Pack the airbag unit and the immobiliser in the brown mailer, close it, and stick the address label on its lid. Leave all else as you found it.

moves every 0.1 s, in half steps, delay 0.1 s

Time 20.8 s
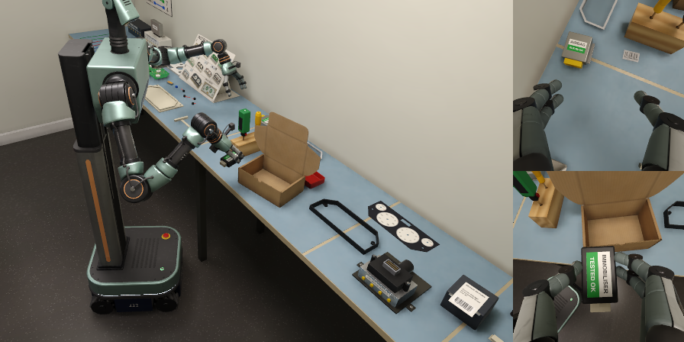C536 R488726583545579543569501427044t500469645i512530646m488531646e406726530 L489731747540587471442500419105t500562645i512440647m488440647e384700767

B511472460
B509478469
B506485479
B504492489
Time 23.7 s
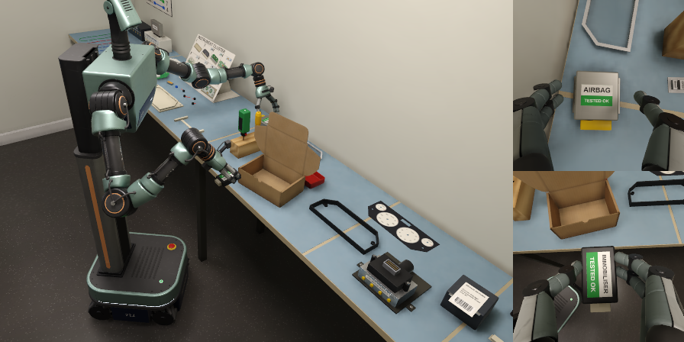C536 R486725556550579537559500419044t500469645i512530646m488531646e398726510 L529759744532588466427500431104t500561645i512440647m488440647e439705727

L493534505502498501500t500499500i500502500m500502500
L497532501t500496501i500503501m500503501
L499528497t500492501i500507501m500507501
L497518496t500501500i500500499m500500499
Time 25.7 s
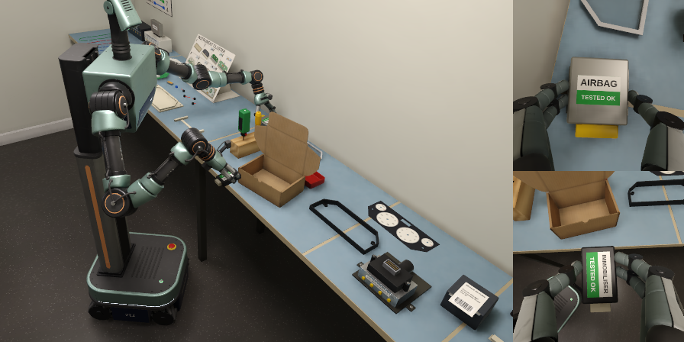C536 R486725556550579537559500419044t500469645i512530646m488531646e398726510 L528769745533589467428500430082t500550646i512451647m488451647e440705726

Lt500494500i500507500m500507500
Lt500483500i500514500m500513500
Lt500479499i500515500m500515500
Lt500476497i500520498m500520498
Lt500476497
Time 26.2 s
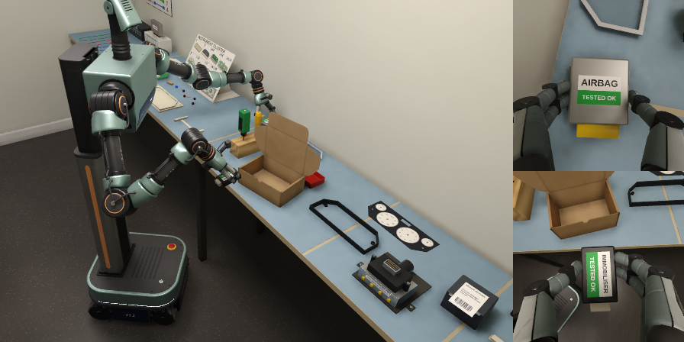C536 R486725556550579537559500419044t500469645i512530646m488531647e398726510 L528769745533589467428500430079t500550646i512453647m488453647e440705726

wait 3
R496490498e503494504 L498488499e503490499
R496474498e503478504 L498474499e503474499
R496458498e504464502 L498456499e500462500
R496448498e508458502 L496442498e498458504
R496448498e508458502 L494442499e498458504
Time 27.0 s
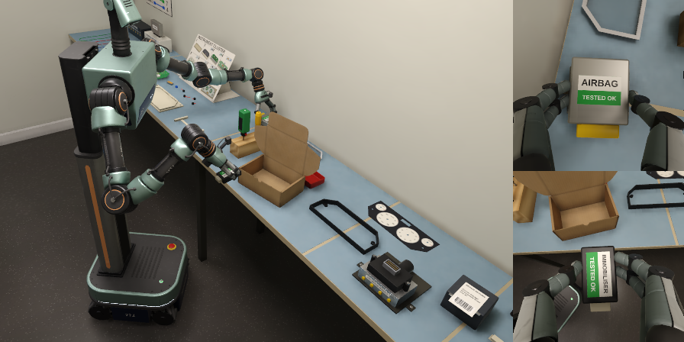C536 R486720556550579537559500419044t500469645i512530646m488531647e398722510 L528765745533589467428500430079t500550646i512453647m488453647e440701726

R496456498e504462505 L496452498e502458501
R496460498e502464505 L498458499e504458497
R498462499e500464504 L499458497e504458497
R498468499e495466506 L496464498e506456497
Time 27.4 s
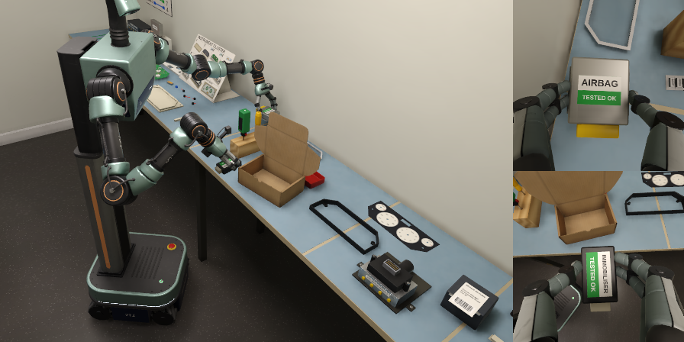C536 R486710556550579537559500419044t500469645i512530646m488531647e399712510 L528754745533589467428500430079t500550646i512453647m488453647e440692726

R496484498e495480506 Le507470495
hold
hold
hold
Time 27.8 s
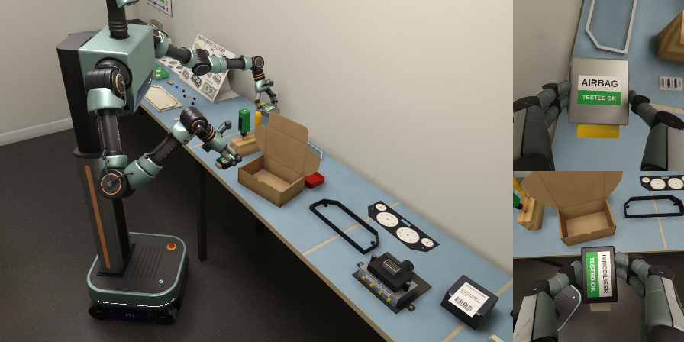C536 R486707557550579537559500419044t500469645i512530646m488531647e397707510 L528751745533589467428500430079t500550646i512453647m488453647e440686726

hold
L491472486499500497500
L484448469497498496500
L477430457
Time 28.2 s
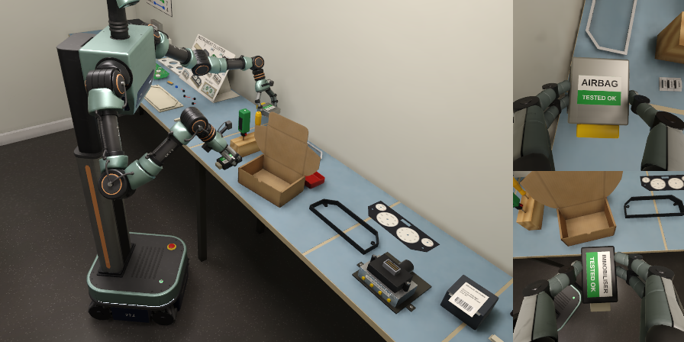C536 R486707557550579537559500419044t500469645i512530646m488531647e398707510 L528749744533588467428501430079t500550646i512453647m488453647e438688727

L476418447496500498500
L476414442496500495500
L477414441496500495500
L474418437495500497500
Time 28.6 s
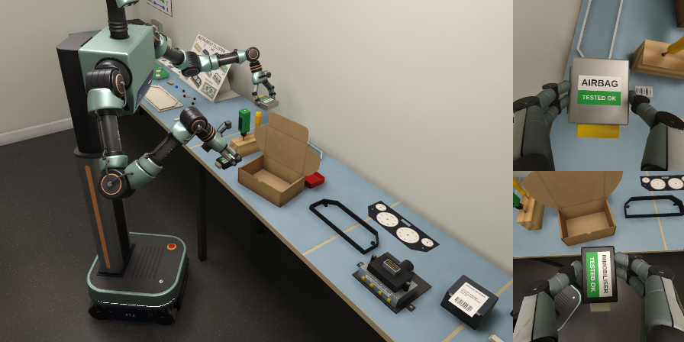C536 R486706557550579537559500419044t500469645i512530646m488531647e398708510 L523733734535587466429501429079t500550646i512453647m488453647e426692733

L473424434495500497500
L471432429496500495500
L469440425496500495500
L465452419496500495500
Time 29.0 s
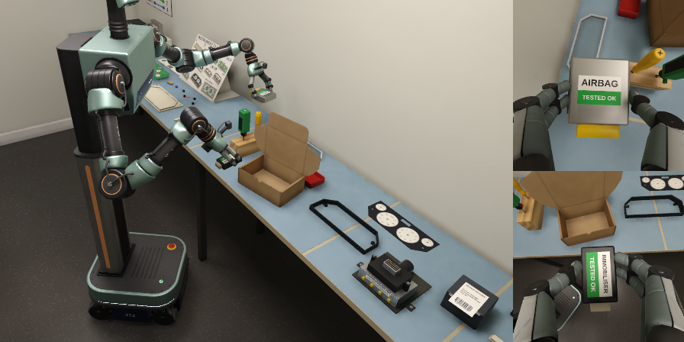C536 R486707557550579537559500419044t500469645i512530646m488531647e398708510 L518717720538585464430501429079t500550646i512453647m488453647e419690738

L464460416496498495500
L463470411495498497500
L462478408495500497500
L460486403496500495500
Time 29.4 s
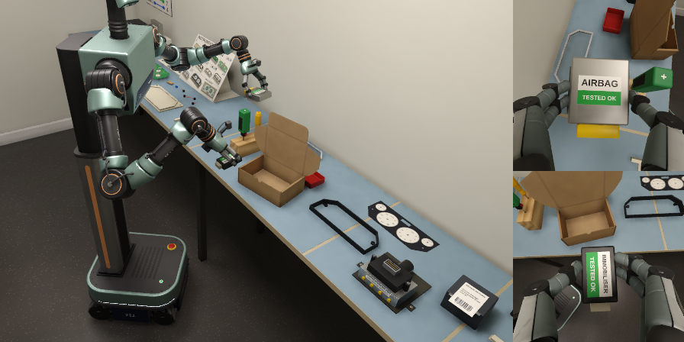C536 R486706557550579537559500419044t500469645i512530646m488531647e398708511 L510709701541583462431501428079t500550646i512453647m488453647e414691740

L459488405494500495500
L457488404494500495500
L461490410496500495500
R496498498 L469492425496500498500
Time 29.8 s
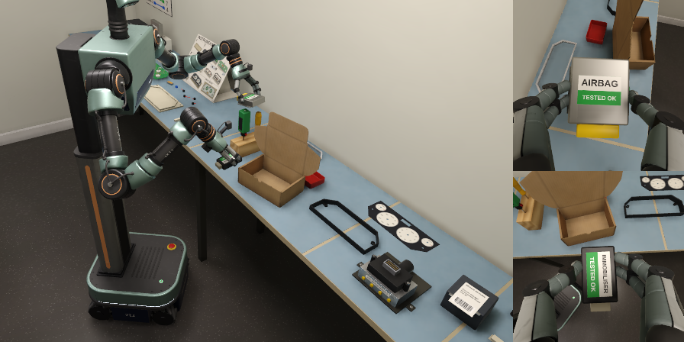C536 R486706556550579537559500419044t500469645i512530646m488531647e398708511 L501707680544580459431500428079t500550646i512453647m488453647e413700733

L477492448496500498500
L487492473
hold
hold
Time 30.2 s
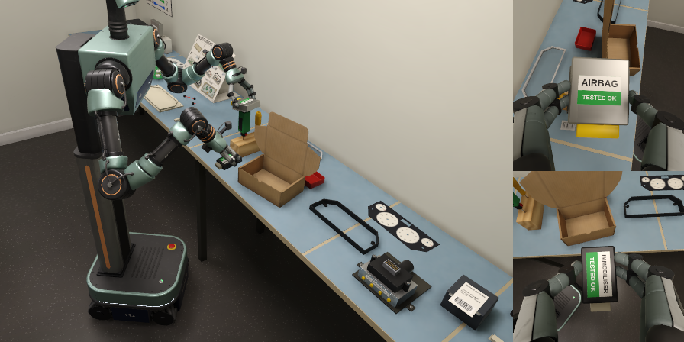C536 R486707556550579537559500419044t500469645i512530646m488531647e398708510 L497706668545579458431500427079t500550646i512453647m488453647e414710720

hold
hold
hold
B500499501
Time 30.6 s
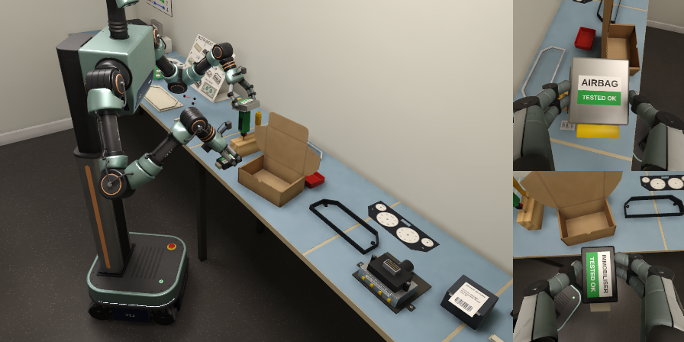C536 R486707556550579537559500419044t500469645i512530646m488531647e398707510 L497706668545578457431500427079t500550646i512453647m488453647e414710720

B500494506
B501486513
B502478520
B503471526
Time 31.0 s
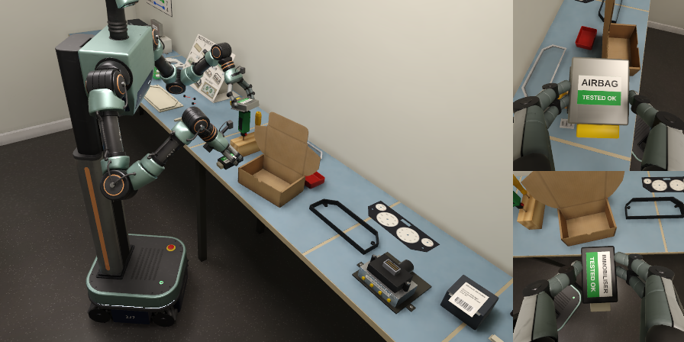C536 R488706557549579538561500421044t500469645i512530646m488531647e400707508 L495706669546578458433500426079t500550646i512453647m488453647e412710718

L498496490 B504464533
B505456540
B506451545
B507446550
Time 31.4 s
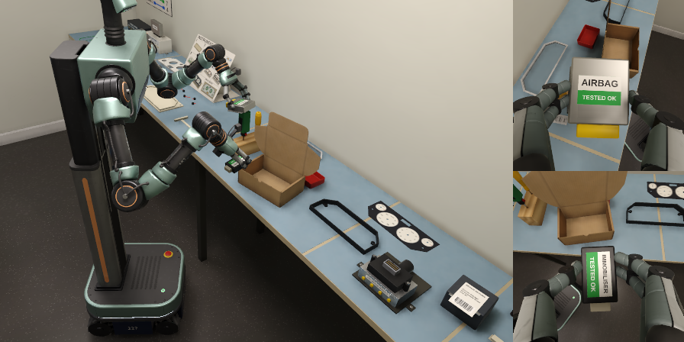C536 R495706552544579543569500428044t500469645i512530646m488531647e412707496 L491706664550578464442500419079t500550646i512453647m488453647e404710706

B508441555
B508438557
B509435561
B509432563
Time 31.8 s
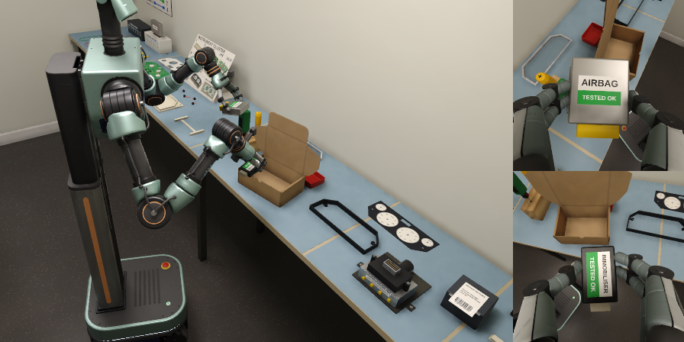C536 R508706548537579550581500441044t500469645i512530646m488531647e434708480 L484706658556578473456500410079t500550646i512453647m488453647e392710685

B510430565
B510431564
B510432564
B509432564
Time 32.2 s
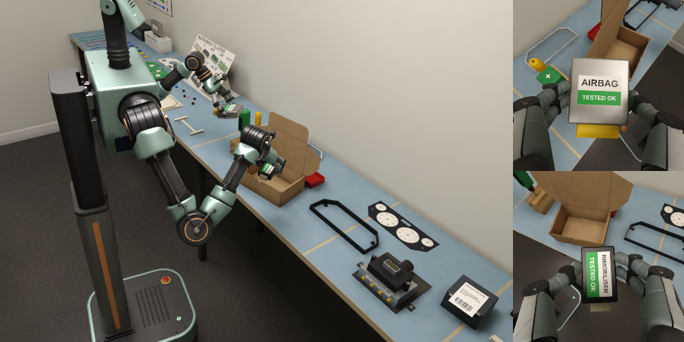C536 R523707546526579556591500458044t500469645i512530646m488531647e464708465 L478706649560578484475500403079t500550646i512453647m488453647e382710658

B509434561
B508436559
B508439556
B507445551
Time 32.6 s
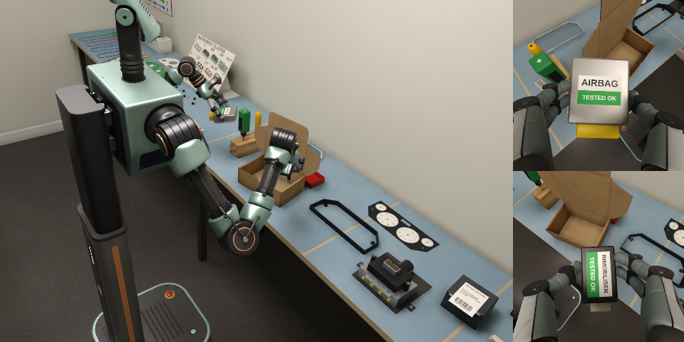C536 R537707547515579560597500476044t500469645i512530646m488531647e495708456 L474706639562579496494500400079t500550646i512453647m488453647e378710630

B507449548
B505455542
B504461536
B503468530
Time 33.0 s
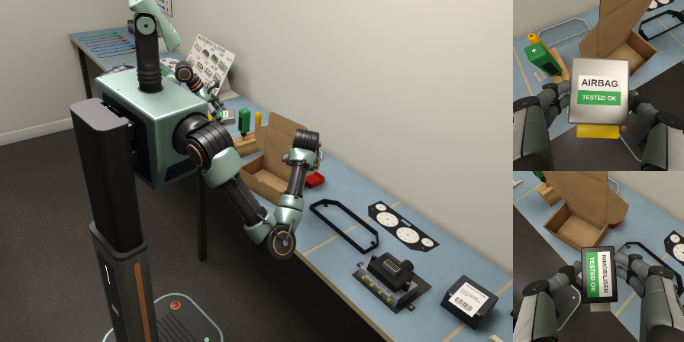C536 R548707549506579562599501489044t500469645i512530646m488531647e520708453 L473706632562579505507500400079t500550646i512453647m488453647e378710609

B503475523
B502483516
B501490509
hold
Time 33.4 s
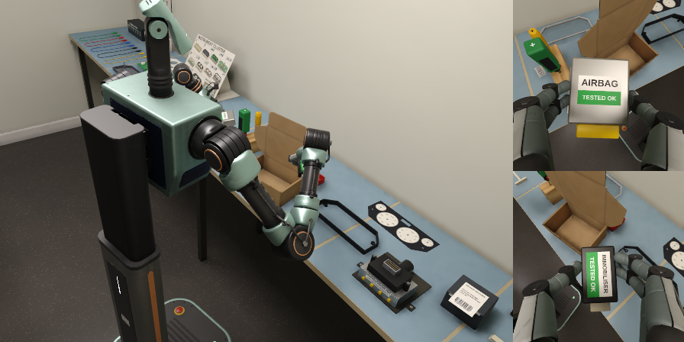C536 R553707551502579562600501496044t500469645i512530646m488531647e533708453 L472706629561579509514500401079t500550646i512453647m488453647e380710598

hold
hold
hold
hold
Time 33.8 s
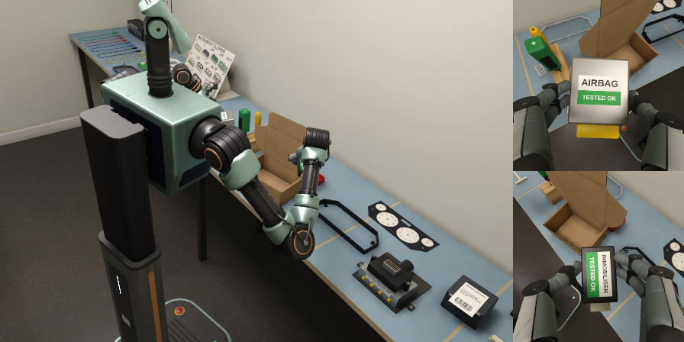C536 R552706551502579562600500496044t500469645i512530646m488531647e533707453 L471706629561578509514500401079t500550646i512453647m488453647e380710597

hold
hold
hold
R494510517498490499500 L516510495501510503500
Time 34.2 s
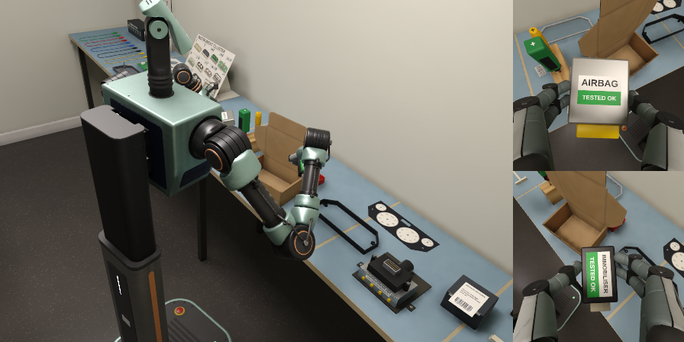C536 R553707551502579562600500496044t500469645i512530646m488531647e533707453 L472706629561579509514500401079t500550646i512453647m488453647e380710597

R490524537496478498500 L539524491502524505500
R489538557495466497500 L560536488503534506500
R485548569493458496500 L572544487503540508500
R478552577493454496500 L579548482502546510500
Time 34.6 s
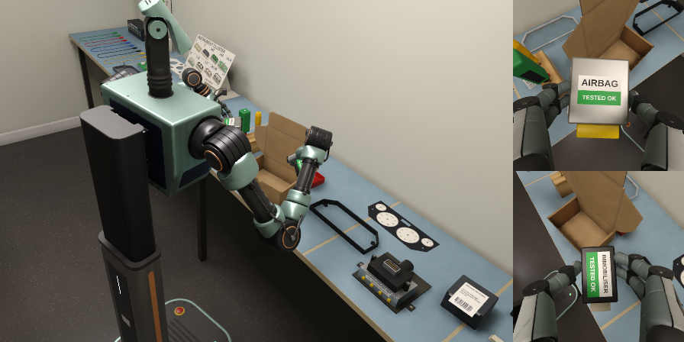C536 R551713561491581559599499515044t500469645i512530646m488531647e526715469 L482713627559581498494502400079t500550646i512453647m488453647e396716591

R477550576493454496500 L578548480504548509500
R478548574494454495500 L576548479504546509500
R477550576494452495500 L579548478504546509500
R479550575494454495500 L580548480504546509500
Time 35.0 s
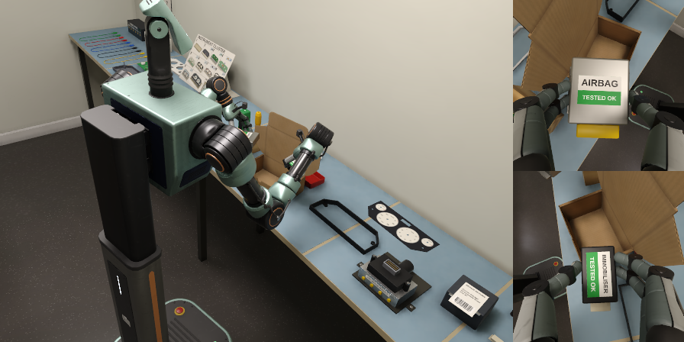C536 R546725578474584548587499549044t500469645i512530646m488531647e516716495 L499725622548585480460501409079t500550646i512453647m488453647e422715583

R479550575495456497500 L577548481504544509500
R473554565496466498500 L568552477503534506500
R470556550497478496500 L555554472503522504500
R470546532 L534544473502510501500
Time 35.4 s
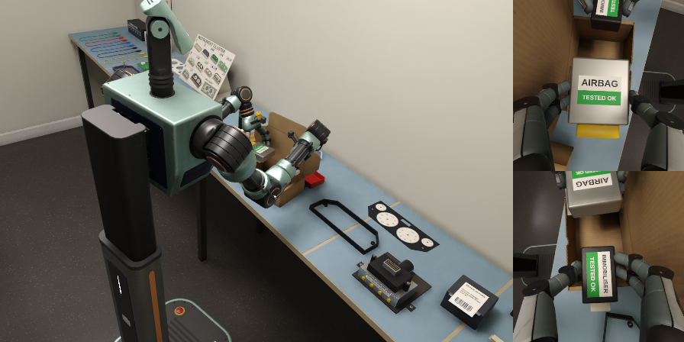C536 R541738594463586535569501572044t500469645i512530646m488531647e513709513 L516737617535588469435500424079t500550646i512453647m488453647e439708581

R476532517 L519530481
R487516504 L506516489
R496504500 L500502496
hold
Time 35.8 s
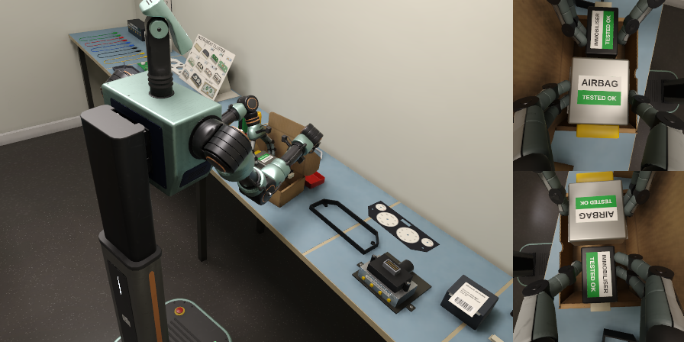C536 R537744597463587534567500574044t500469645i512530646m488531647e509709516 L520744614534589469433500426079t500550646i512453647m488453647e443707578

hold
Rm500486496
hold
hold
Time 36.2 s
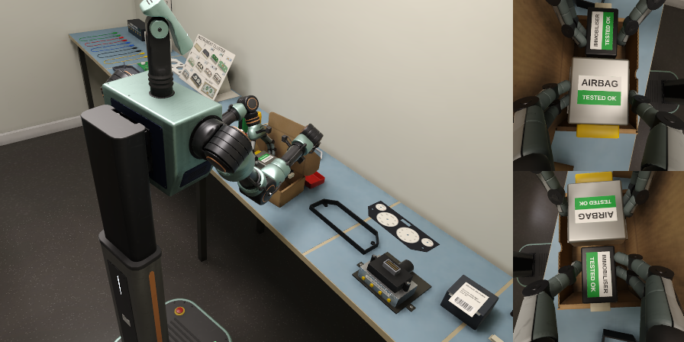C536 R537744598463587534567500574044t500469645i512530646m488530647e509709516 L520744614535589469433500426079t500550646i512453647m488453647e443707578

R499496497 L496496500
hold
hold
hold
R498516499 L502514496
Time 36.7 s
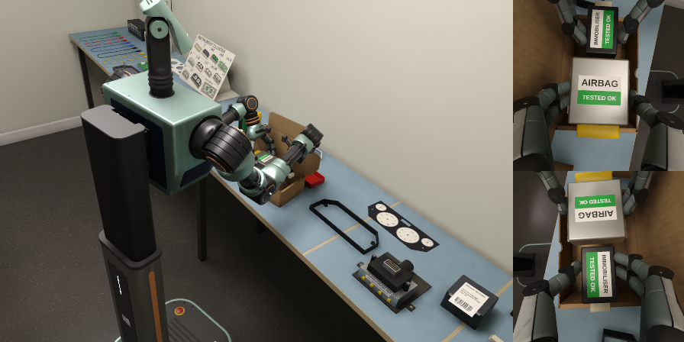C536 R537744598463587534567500574044t500469645i512530646m488530646e510709516 L520744614535589469433500426079t500550646i512453647m488453647e442707578

R497536501 L502536496
R497552501 L502550496
R498558499 L499556497
R498562499 L496562498
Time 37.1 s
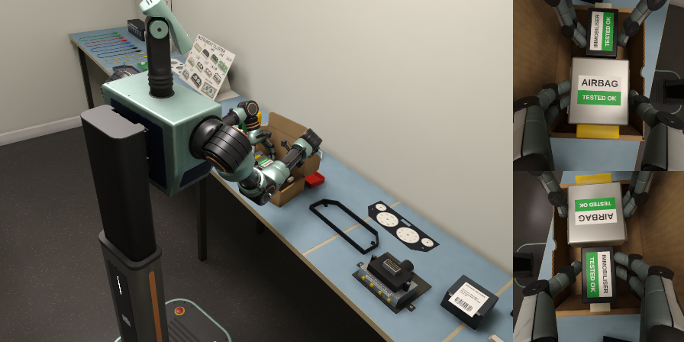C536 R537751598463587534567500574044t500469645i512530646m488530646e509709516 L520751614535589469433500426079t500550646i512453647m488453647e442707578

R498558499 L498558499
R497546496 L498546499
R497534496 L498532499
R499526497 L496522498
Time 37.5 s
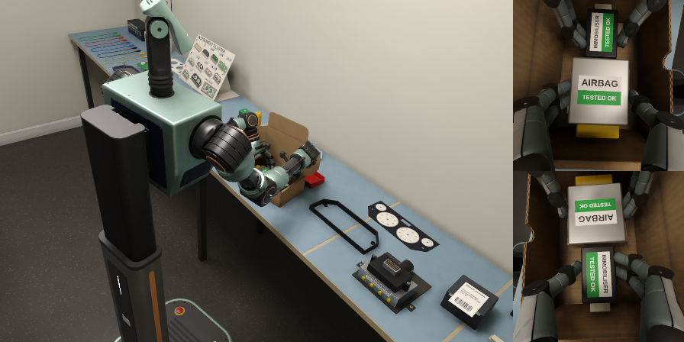C536 R537765598463587534567500574044t500469645i512530646m488530646e510709515 L520764614534589469433500426079t500550646i512453647m488453647e441708578

R499520497 L497518496
R498508499
L498500499
hold
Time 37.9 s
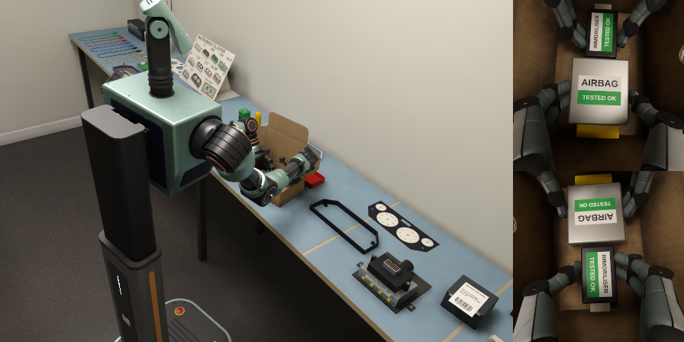C536 R537770598463587534567500574044t500469645i512530646m488530646e510709515 L520769614535589469433500426079t500550646i512453647m488454647e441708579

hold
Rt500512498i500491498m500490498 Lt500482499i500514499m500514499
Rt500504499i500497499m500497499 Lt500494500i500505500m500505500
Rt500499500i500501500m500501500 Lt500501500i500499500m500499500
Rt500498500i500502500m500502500 Lt500502500i500498500m500498500
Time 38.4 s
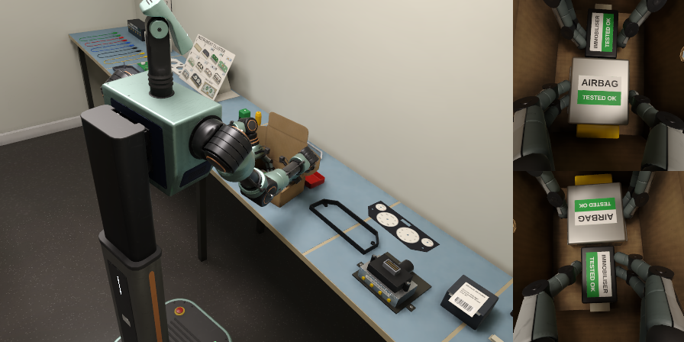C536 R537769598463587534567500574045t500468645i512530646m488530647e510709515 L520769614535589469433500426080t500550646i512453647m488453647e441708579

Rt500497500i500503500m500503500 Lt500503500i500497500m500497500
Rt500496500i500504500m500504500 Lt500503500i500496500m500496500
Rt500496500i500504500m500505500 Lt500504500i500495500m500495500
Lt500502500
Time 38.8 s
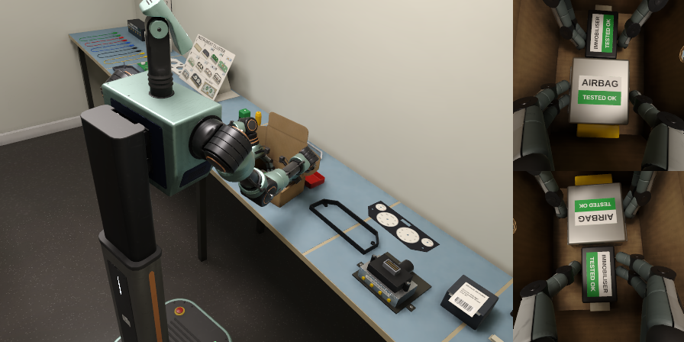C536 R537769598463587534567500574051t500465645i512533646m488534647e510709515 L520768614535589469433500426086t500554646i512450647m488450647e441708579

Ri500502500m500502500
hold
R499494497 L499494497m500499500
R499472497 L499472497
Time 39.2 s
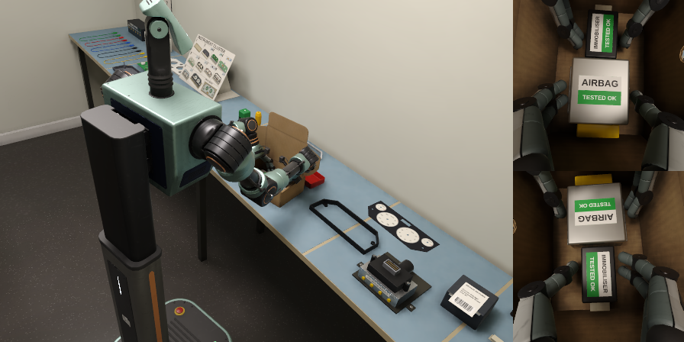C536 R537769598463587534567500574057t500462645i512536646m488537647e510709515 L520768614535589469433500426092t500555646i512447647m488447647e441708579

R498444499 L496446498
R496418498 L496420498
R497402496499502502500i500501500 L498400499498498499500t500498500i500501500m500501500
R507404490498512508500 L490402506493486501500t500499500
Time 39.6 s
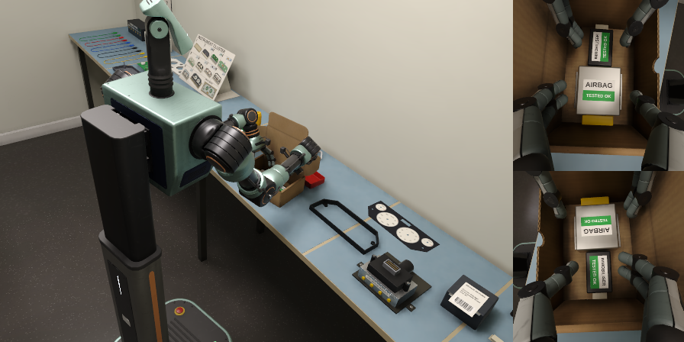C536 R537756598463587534568500574057t500462645i512536646m488537647e509710515 L520755614535588469433500426092t500555646i512447647m488446647e441708578

R520412483496526516500t500499500i500502500m500501500 L481412515483472502500t500497500i500503500m500503500
R531426471491542527500 L469428525471458503500t500494500i500504500m500504500
R539432464489554535500t500498500m500502500 L460434533464446504500t500497500i500503500m500503500
R540438462491558536500 L457438536464442504500t500498500i500503500m500503500
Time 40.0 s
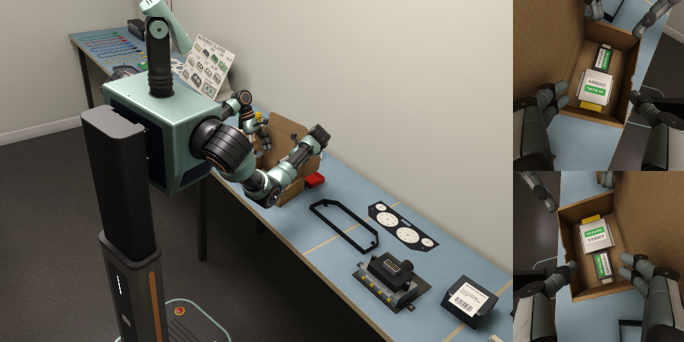C536 R542737594460582540583514554058t500462645i512538646m488537647e514709513 L516737618542584466454487412085t500551646i512449647m488449647e439708582

R541436460490560537500t500498500i500502500m500502500 L455438535462440503500t500492500i500508500m500508500
R541436460490560537500 L456440533462440503500t500498500i500503500m500504500
R541438460490558537500m500502500 L456440533461440505500t500498500i500504500m500504500
R541436460490560537500t500499500 L455438535460438504500t500499500
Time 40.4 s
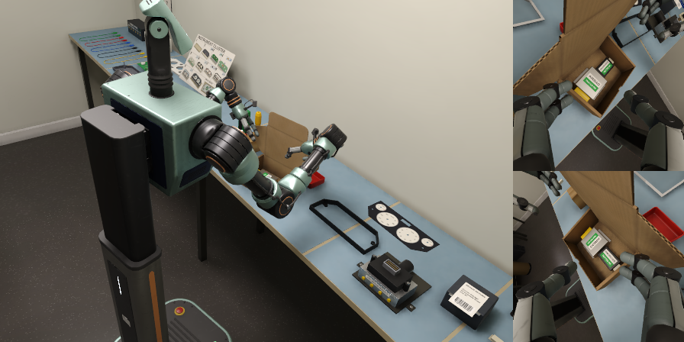C536 R552724585459574553590541512062t500460645i512539646m488539646e524710502 L507723627555576465497460408075t500547646i512455647m488455647e427710590

R541438460488560537500t500499500i500502500 L457438536461438505500i500503500m500503500
R540438462488560537500 L458438534462440503500t500497500i500503500m500503500
R536442465491556536500t500499500m500501500 L460444529465444502500t500497500i500503500m500504500
R528452472492544528500 L468454524471454503500t500496500
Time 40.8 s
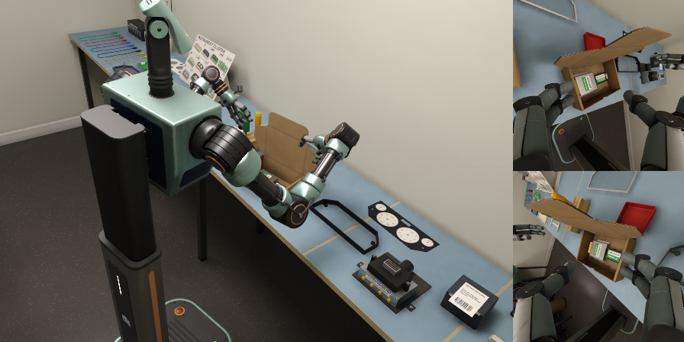C536 R561710577466569564572563470064t500459645i512540646m488540646e533709489 L498710635567569473537437431071t500545646i512457647m488457647e414709598

R520466479494530520500 L478468516479468502500t500495500i500505500m500505500
R510482489497516510500 L489484508488484501500t500498500i500501500m500501500
hold
L498498499t500501500
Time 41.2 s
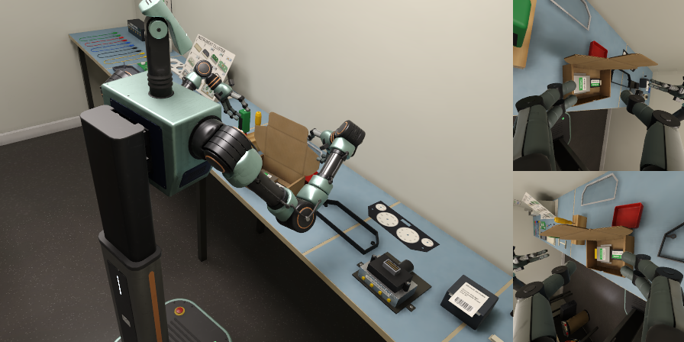C536 R565704574471567568556570456065t500459645i512541646m488541646e538706482 L494704638571567478550430449064t500541646i512460647m488460647e406708602

R498498499500500500500 Lm500499500
R496498498
R498498499501502503500 L500498500498500499500
R503502511496506516500 L509502505484494501500
R510506523492510532500t500499500m500501500 L521504511467490503500t500501500i500499500m500499500
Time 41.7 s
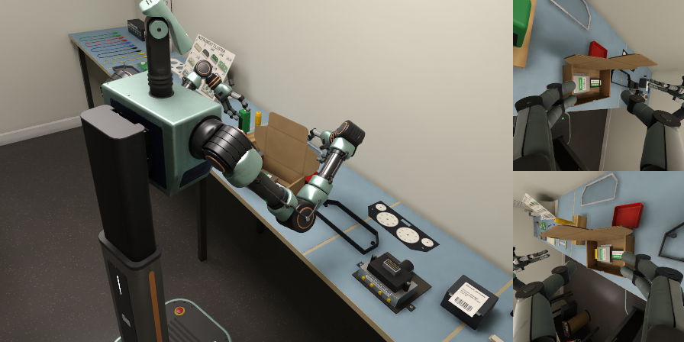C536 R565704574471567569555570455065t500459645i512541646m488541646e538706482 L494704638571567477550430449065t500542646i512459647m488460647e406708602

R516510535490514549500 L535508520451486504500
R518512543488518559500i500501500 L541510526439482505500
R517512545487520561500t500499500m500501500 L544512523436480505500m500499500
R514510543488518559500 L543510518441482506500
